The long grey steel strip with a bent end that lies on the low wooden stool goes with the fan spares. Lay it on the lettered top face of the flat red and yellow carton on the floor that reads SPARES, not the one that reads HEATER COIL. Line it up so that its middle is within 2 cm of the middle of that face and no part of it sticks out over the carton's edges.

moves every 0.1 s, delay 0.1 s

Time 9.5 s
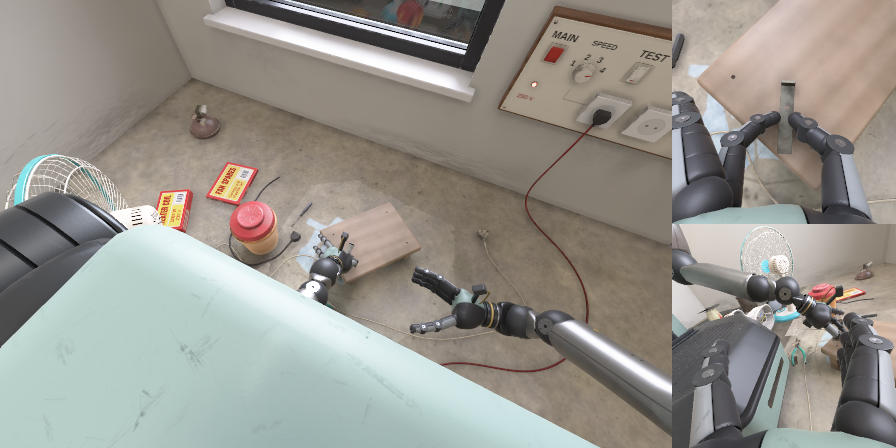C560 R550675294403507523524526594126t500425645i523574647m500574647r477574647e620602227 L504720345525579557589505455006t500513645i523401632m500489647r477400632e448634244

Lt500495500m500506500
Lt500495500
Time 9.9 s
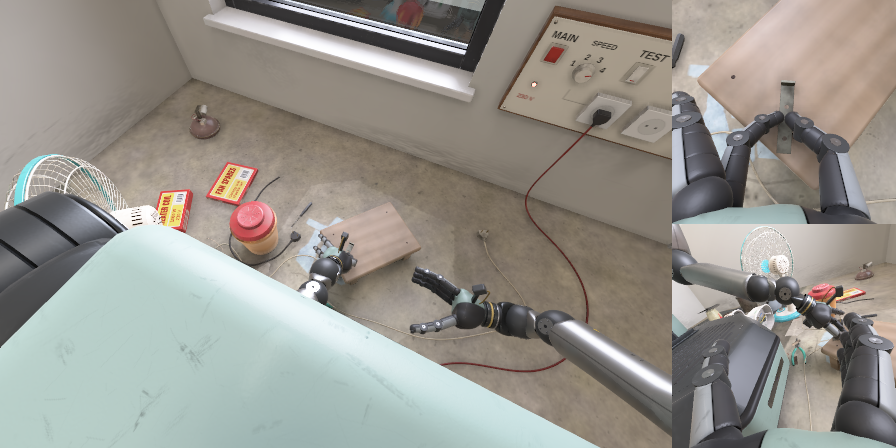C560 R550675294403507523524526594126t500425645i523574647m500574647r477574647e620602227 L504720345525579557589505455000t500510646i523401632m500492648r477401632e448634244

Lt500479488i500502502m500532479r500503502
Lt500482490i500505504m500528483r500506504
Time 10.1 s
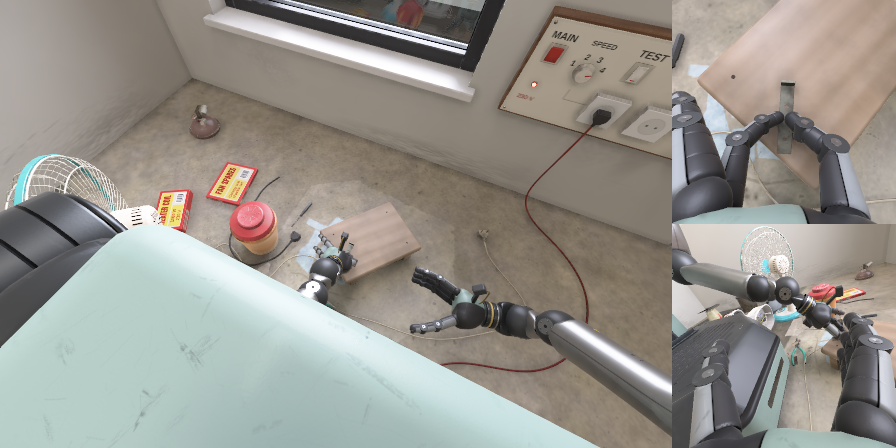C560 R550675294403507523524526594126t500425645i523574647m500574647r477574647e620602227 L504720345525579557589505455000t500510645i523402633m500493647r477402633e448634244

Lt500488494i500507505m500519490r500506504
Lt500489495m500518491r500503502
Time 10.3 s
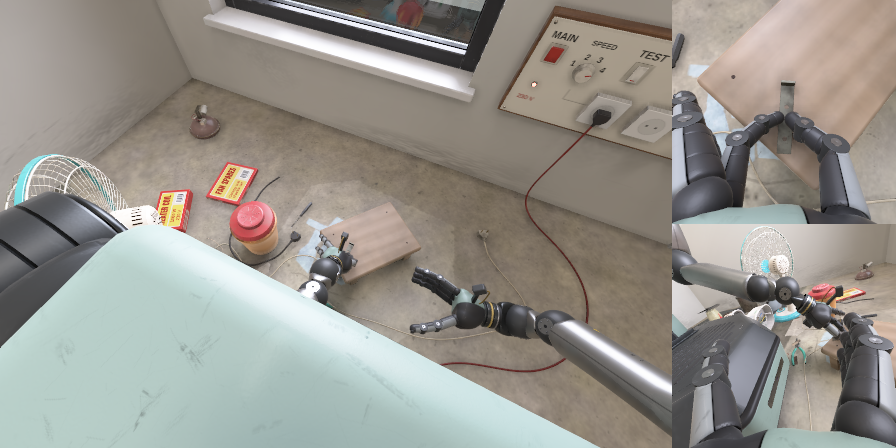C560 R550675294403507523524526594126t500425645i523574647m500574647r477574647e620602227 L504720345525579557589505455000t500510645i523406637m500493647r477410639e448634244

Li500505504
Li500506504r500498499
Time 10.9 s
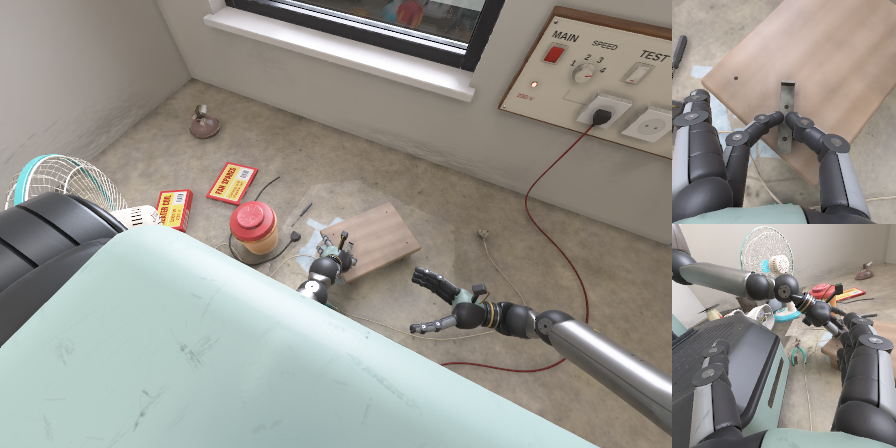C560 R550675294403507523524526594126t500425645i523574647m500574647r477574647e620602227 L504717345525579557589505455000t500510645i523414642m500493647r477411640e448634243

L485462512500498500500
L481458515500496500500
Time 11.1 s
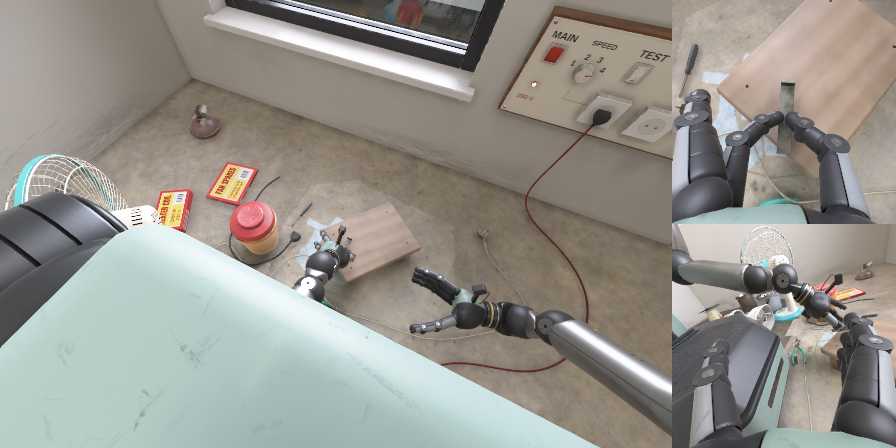C560 R550675294403507523524526594126t500425645i523574647m500574647r477574647e620602227 L500708348524579557590505456000t500510645i523414642m500493647r477411640e445633241

L478457518500495501500t500488494m500520490
L474458521500494501500t500486493m500523487e492501505
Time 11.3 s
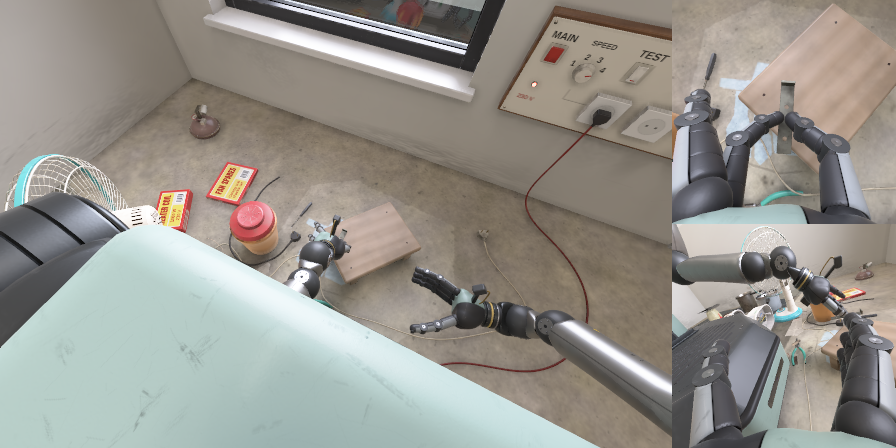C560 R550675294403507523524526594126t500425645i523574647m500574647r477574647e620602227 L496698352521579558591505459000t500510645i523414642m500493647r477411640e444633240

L471462523500493501500t500487493m500521488r500501500
L467469527501494501500t500489495m500518491
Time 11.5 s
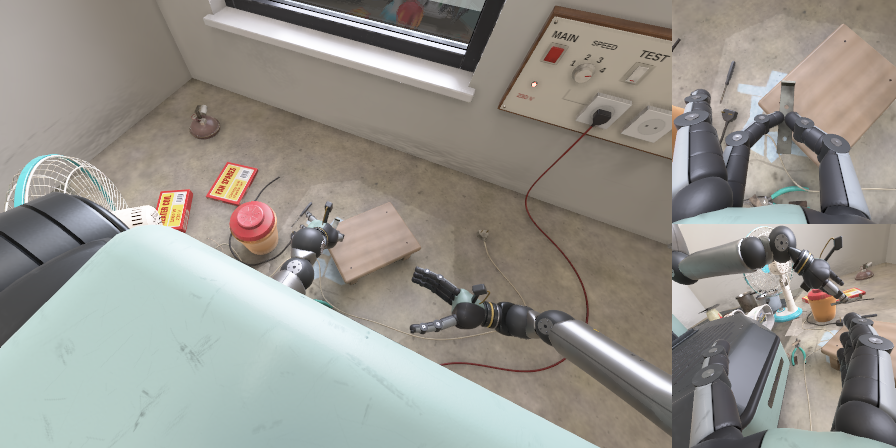C560 R550675294403507523524526594126t500425645i523574647m500574647r477574647e620602227 L489690357518579559593506464000t500510645i523414642m500493647r477411640e442633242

L464474529501494501500
L462479531500494501500
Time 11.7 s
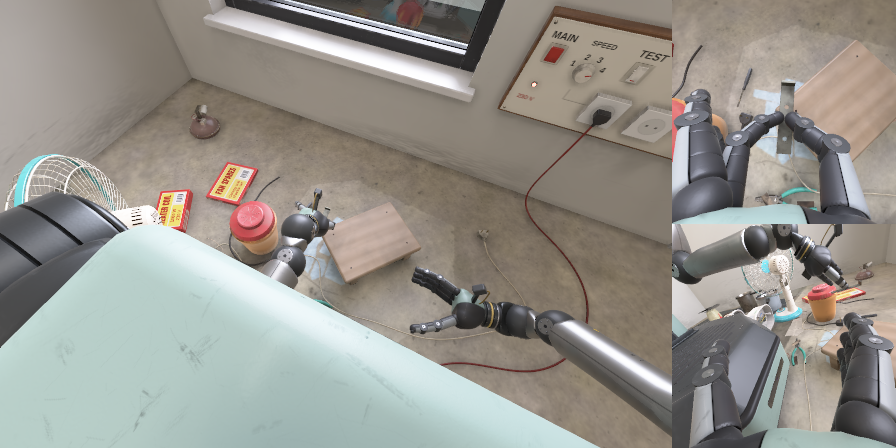C560 R550675294403507523524526594126t500425645i523574647m500574647r477574647e620602227 L482684363514579560595507468000t500510645i523414642m500493647r477416643e442634245

L461484532500493501500
L460488533501493501500e499504522
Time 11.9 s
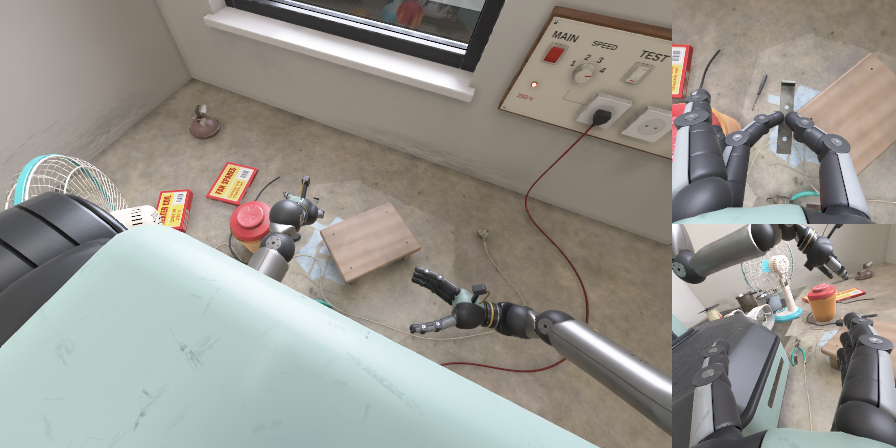C560 R550675294403507523524526594126t500425645i523574647m500574647r477574647e620602227 L475681368512579560596507472000t500510645i523414642m500493647r477417643e442634247

L458491533501493501500e499504525
L459494533500494501500e502503526
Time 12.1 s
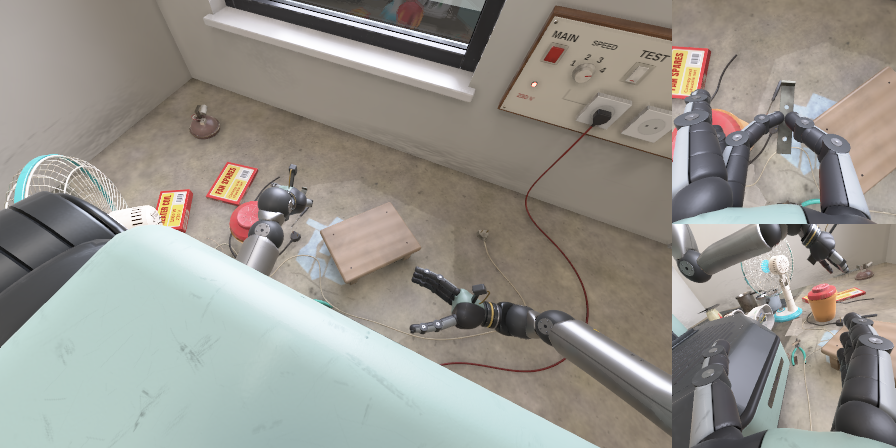C560 R550675294403507523524526594126t500425645i523574647m500574647r477574647e620602227 L466679376508579561597508477000t500510645i523414642m500493647r477417644e442635252

L459494533500494501500e502502529
L459494533500494501500e500501530
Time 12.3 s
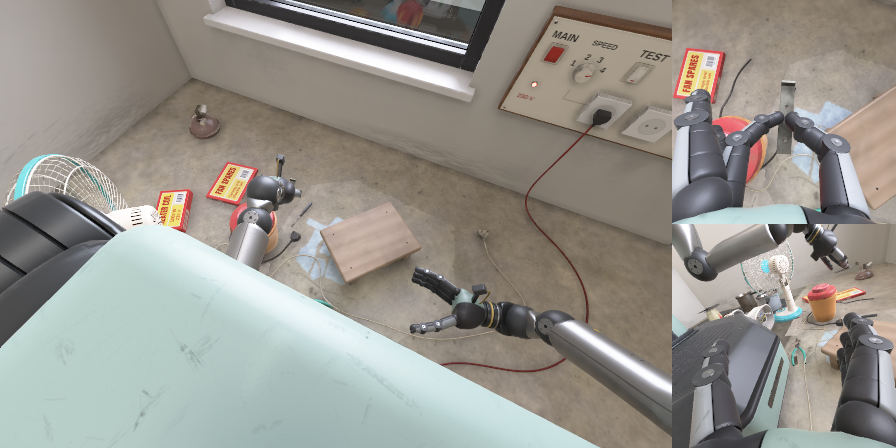C560 R550675294403507523524526594126t500425645i523574647m500574647r477574647e620602227 L455678385504579561598509482000t500510645i523414642m500493647r477417644e443636260

L458494533500494501500e498500532
L459495533501493501500
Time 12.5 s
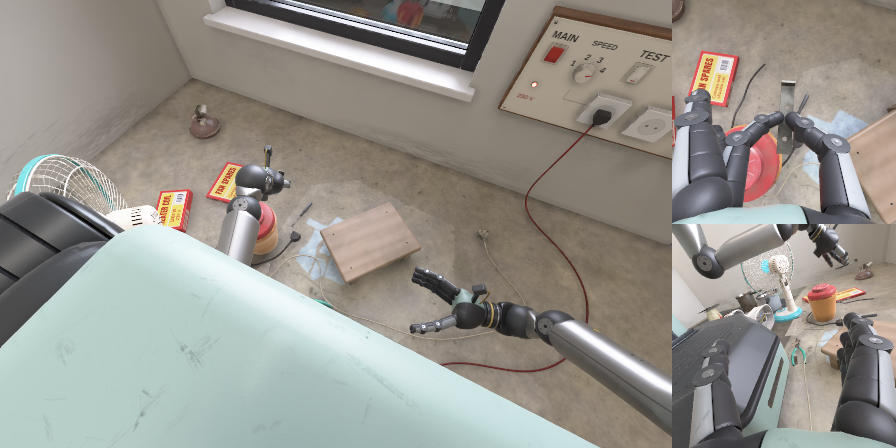C560 R550675294403507523524526594126t500425645i523574647m500574647r477574647e620602227 L448677390501579561599510486000t500510645i523414642m500493647r477417644e443636264

L459494533501493501500
L459494533500494501500t500487493m500521488
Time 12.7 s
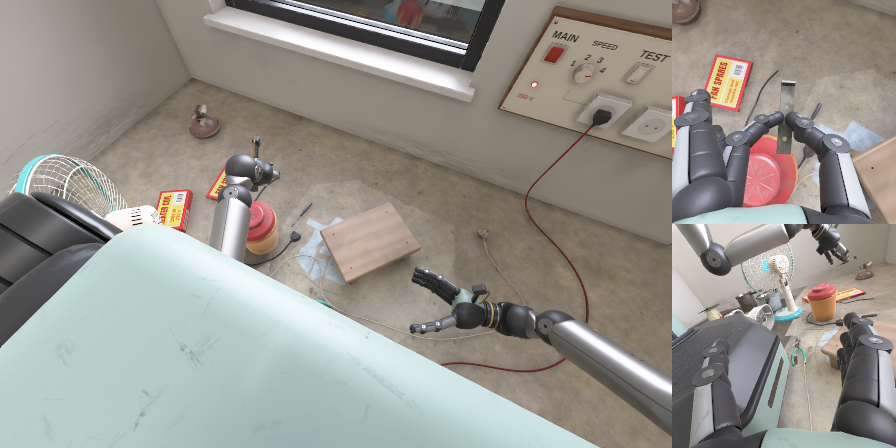C560 R550675294403507523524526594126t500425645i523574647m500574647r477574647e620602227 L439676398497579562599510491000t500510645i523414642m500493647r477417644e442636271

L459494533500494502500t500484492m500525486
L459496533501494502500t500482490m500528483e485491535
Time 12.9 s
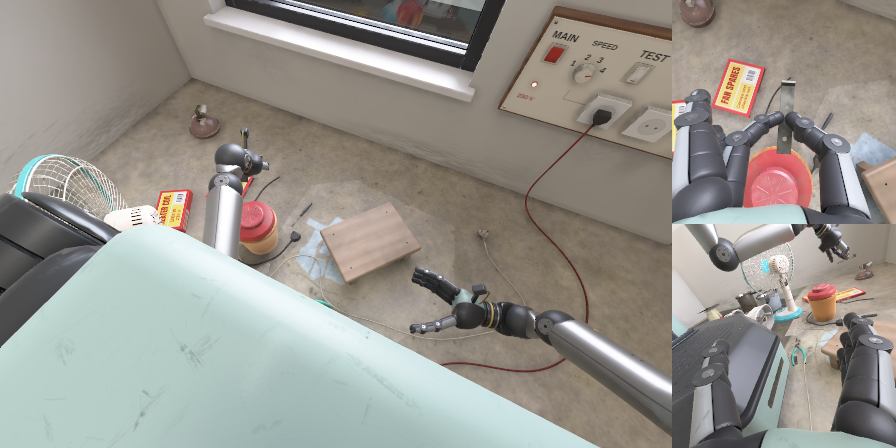C560 R550675294403507523524526594126t500425645i523574647m500574647r477574647e620602227 L427675407493579561599512497000t500510645i523414642m500493647r477417644e440634283

L459497532501494501500t500480489m500531480e484489535
L459498533500494501500t500478487m500534477e485487537
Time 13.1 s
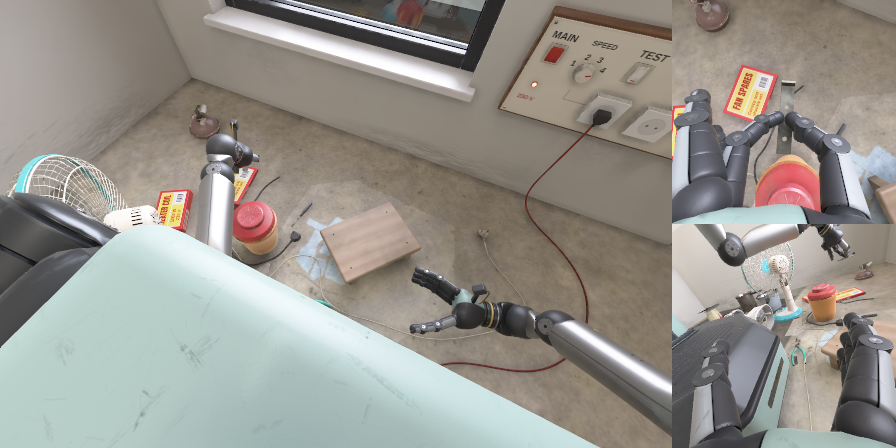C560 R550675294403507523524526594126t500425645i523574647m500574647r477574647e620602226 L418674415490578561599512501000t500510645i523414642m500493647r477417644e437632290

L460501533500496501500t500477487m500535476e485484538
L459504533e483480539
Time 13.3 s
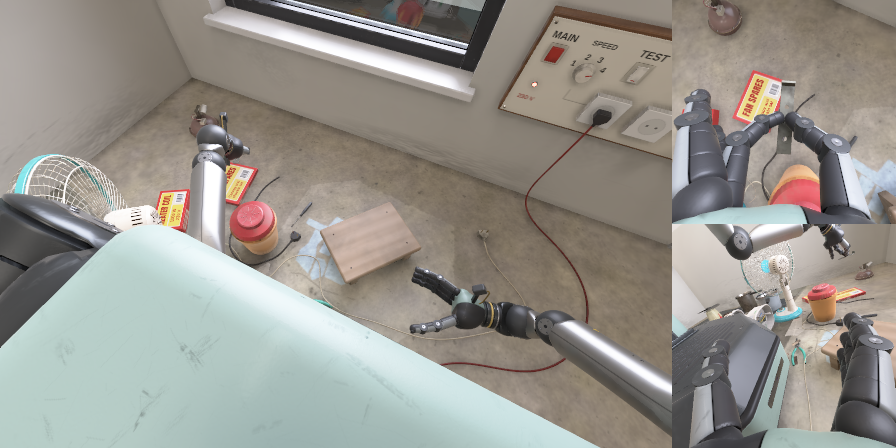C560 R550675294403507523524526594126t500425645i523574647m500574647r477574647e621602226 L409675422487578561599513504000t500510645i523414642m500493647r477417644e434628299

L460507531e482476539
L461510530e481472540
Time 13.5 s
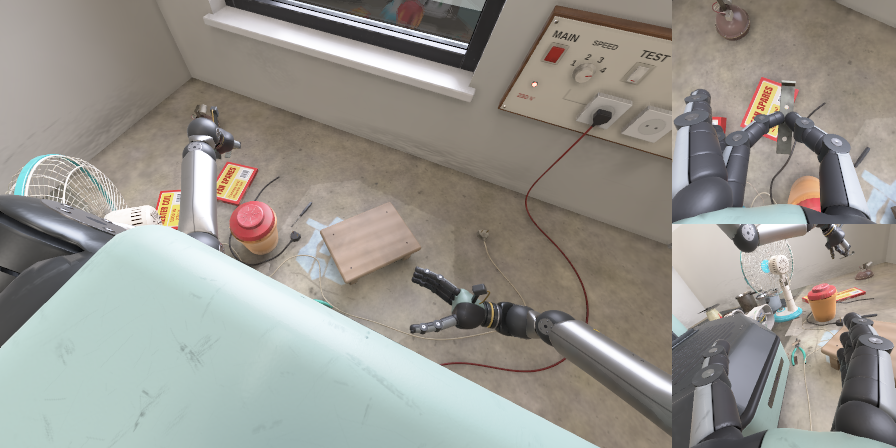C560 R550675294403507523524526594126t500425645i523574647m500574647r477574647e621602226 L402676428487578561599513505000t500510645i523414642m500493647r477417644e432626303

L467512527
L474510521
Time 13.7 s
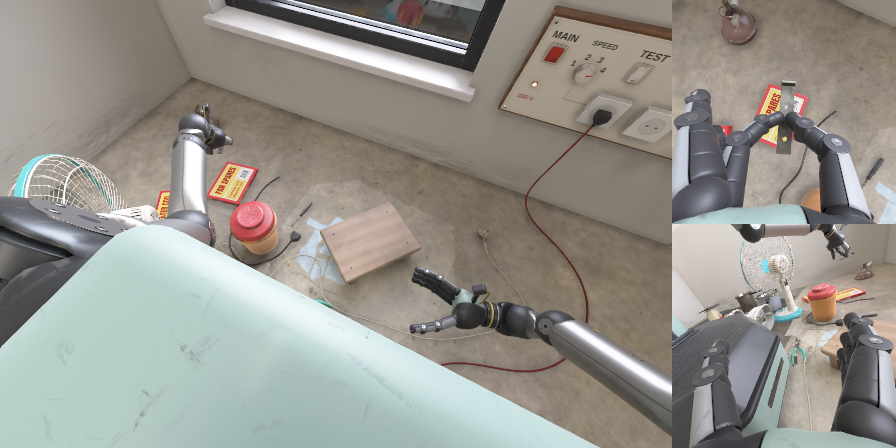C560 R550675294403507523524526594126t500425645i523574647m500574647r477574647e621602226 L393680436487578561599513505000t500510645i523414642m500493647r477417644e426616316

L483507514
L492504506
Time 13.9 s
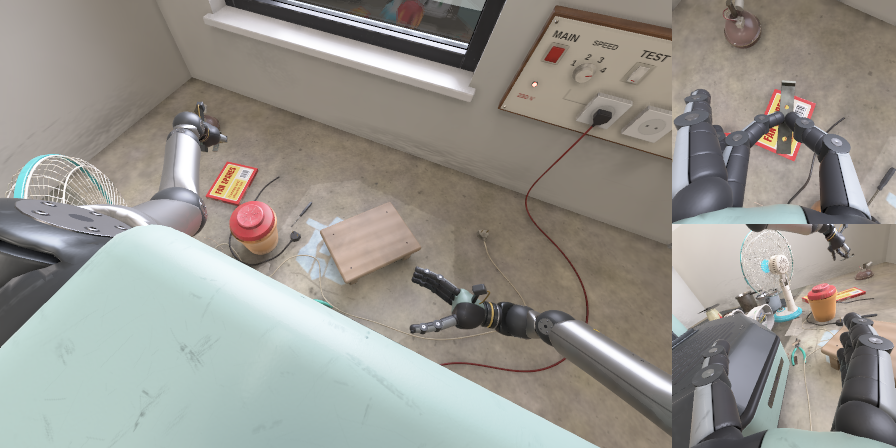C560 R550675294403507523524526594126t500425645i523574647m500574647r477574647e621602226 L388682439487578561599513505000t500509645i523414642m500495646r477417644e424610322

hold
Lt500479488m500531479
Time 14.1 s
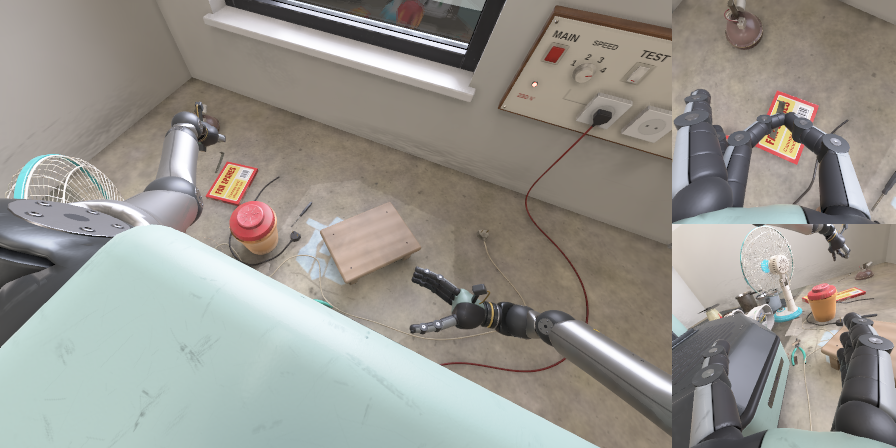C560 R550675294403507523524526594126t500425645i523574647m500574647r477574647e621602226 L387682439487578561599513505000t500508644i523414642m500497645r477417644e423609323

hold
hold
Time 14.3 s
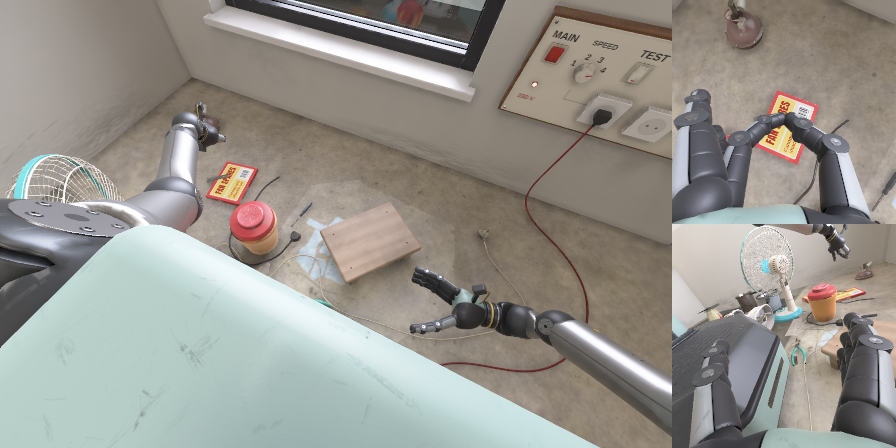C560 R550675294403507523524526594126t500425645i523574647m500574647r477574647e621602226 L388682439486578561599513505000t500508644i523414642m500497645r477417644e423609323

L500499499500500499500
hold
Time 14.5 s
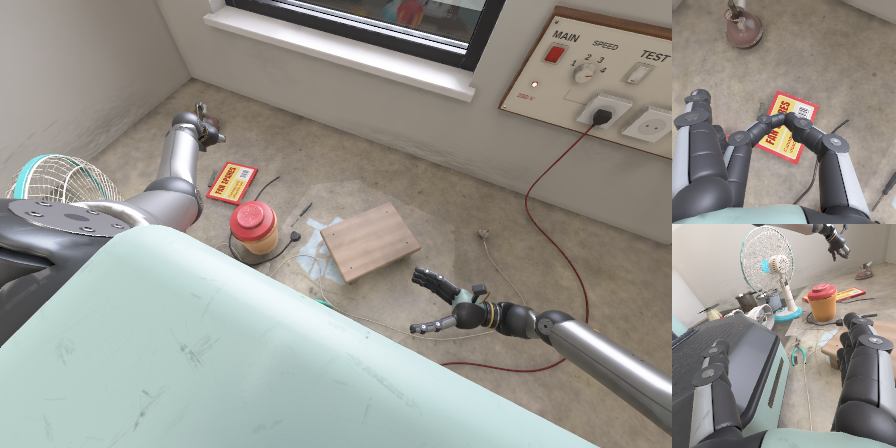C560 R550675294403507523524526594126t500425645i523574647m500574647r477574647e621602226 L388682439487578561599513505000t500508644i523414642m500497645r477417644e423609323

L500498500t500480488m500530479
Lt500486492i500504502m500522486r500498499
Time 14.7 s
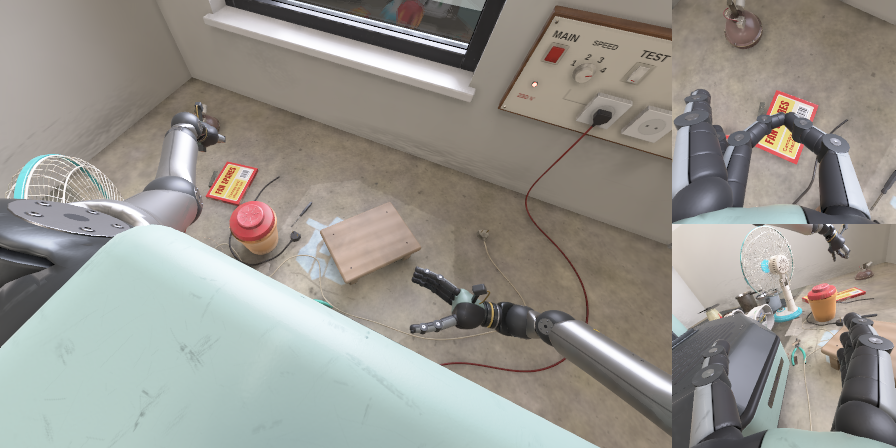C560 R550675294403507523524526594126t500425645i523574647m500574647r477574647e621602226 L388682439487578561599512505000t500508644i523414642m500497645r477417644e423609323

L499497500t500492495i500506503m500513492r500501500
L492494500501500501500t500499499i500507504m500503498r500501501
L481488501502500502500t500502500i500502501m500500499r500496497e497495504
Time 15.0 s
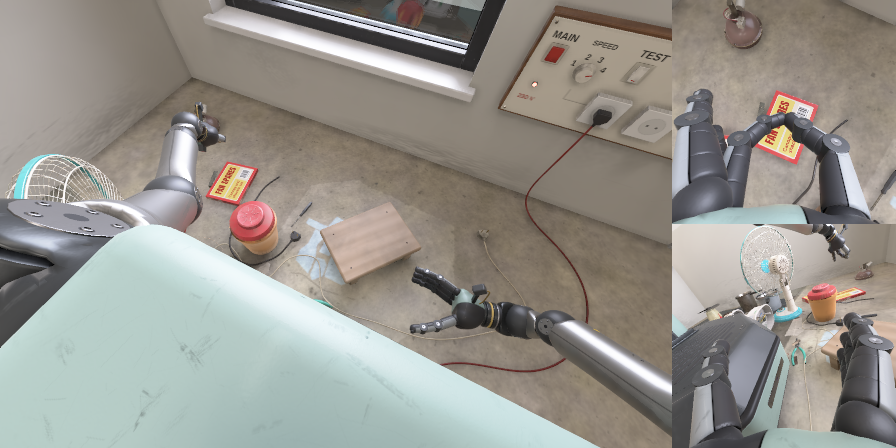C560 R550675294403507523524526594126t500425645i523574647m500574647r477574647e621602226 L387682440487578561599513505000t500508644i523417643m500496645r477417644e423609323

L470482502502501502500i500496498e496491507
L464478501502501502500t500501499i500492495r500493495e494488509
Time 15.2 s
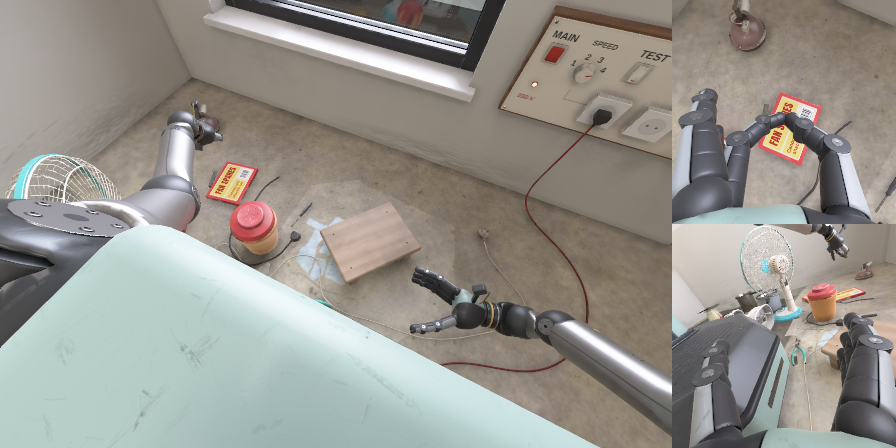C560 R550675294403507523524526594126t500425645i523574647m500574647r477574647e621602226 L382679440486577562599514505000t500510644i523420645m500495645r477416643e422607325

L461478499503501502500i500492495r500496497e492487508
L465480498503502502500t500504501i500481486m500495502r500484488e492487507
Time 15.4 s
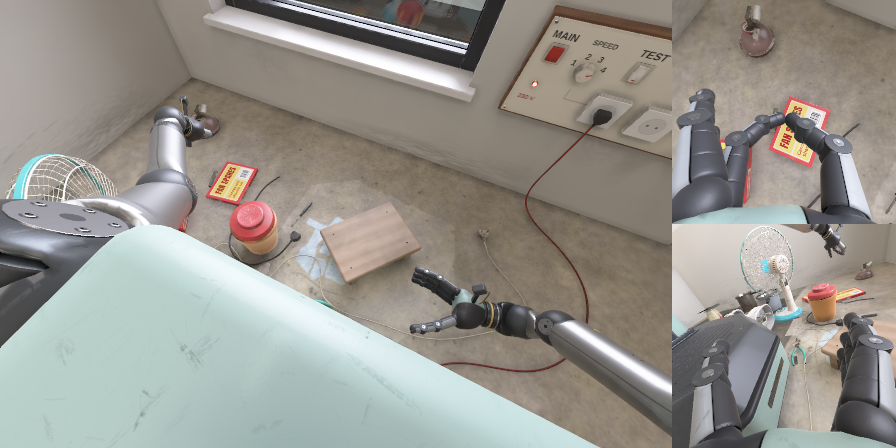C560 R550675294403507523524526594126t500425645i523574647m500574647r477574647e621602226 L373674440485576563599516504000t500511644i523415642m500495645r477413640e420604326

L470484496502502501500t500501501m500498502e493488507
L478488496502502501500m500499502e495491505
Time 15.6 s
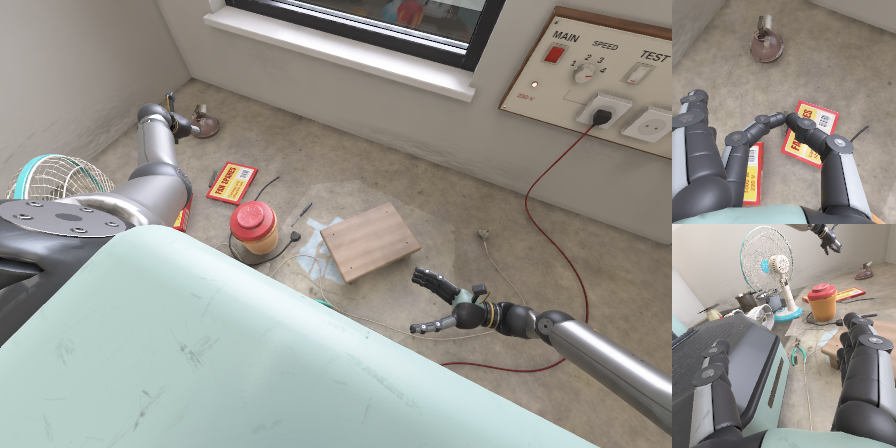C560 R550675294403507523524526594126t500425645i523574647m500574647r477574647e621602226 L365671440485574565599517503001t500512644i523405636m500493646r477405635e418602328

L487492497m500502501e496494503
L493495498t500498501m500502500e498496502
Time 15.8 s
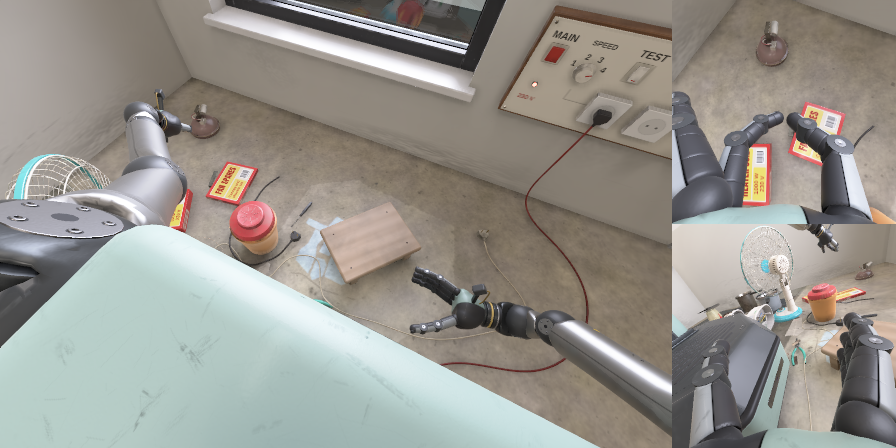C560 R550675294403507523524526594126t500425645i523574647m500574647r477574647e621602226 L361669439486574566599517502002t500512644i523398630m500492647r477398630e417600328

L497496499501500500500
L500498500t500497500m500501499
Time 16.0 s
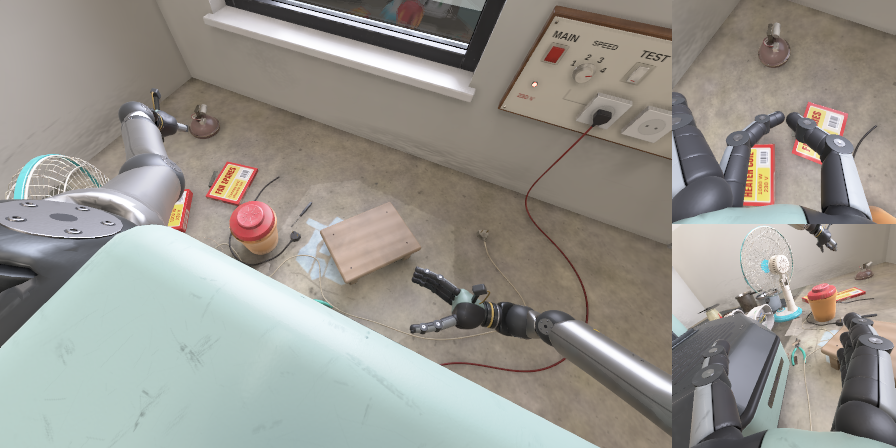C560 R550675294403507523524526594126t500425645i523574647m500574647r477574647e621602226 L360668439486574566598517502000t500511645i523398629m500494647r477398629e417600328

Lt500496500
Lt500494497i500501501m500511495r500501501
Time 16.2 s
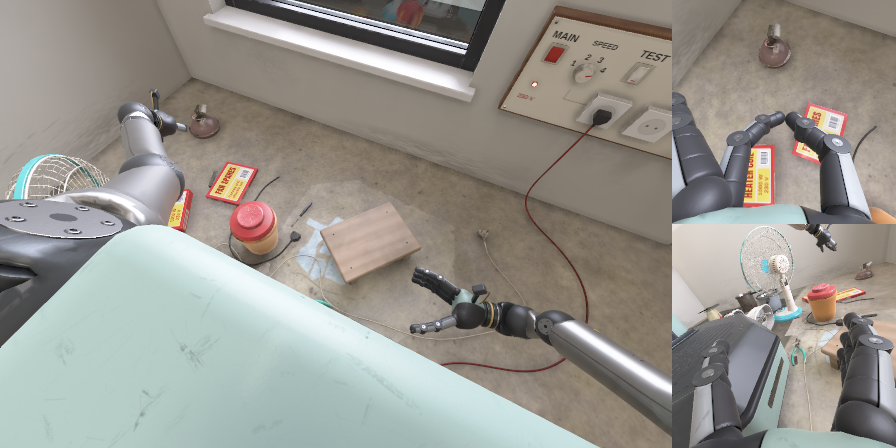C560 R550675294403507523524526594126t500425645i523574647m500574647r477574647e621602226 L360668439486573567599517502000t500510645i523398629m500494647r477398629e417600328

Lt500486493i500504504m500524487r500506505
Lt500483491i500506505m500529483
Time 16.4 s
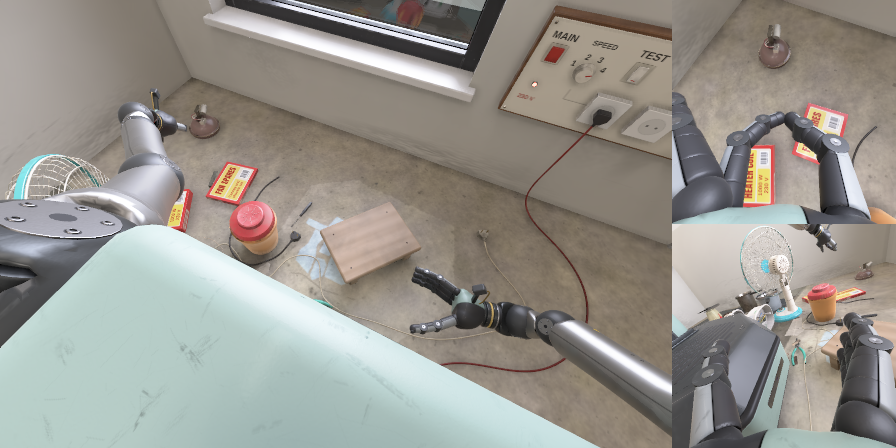C560 R550675294403507523524526594126t500425645i523574647m500574647r477574647e621602226 L360668439486573567599517502000t500509645i523398630m500495646r477398630e417600328

L501497498t500490494i500507506m500518490r500506505
Lt500497498i500509507m500508496r500506505
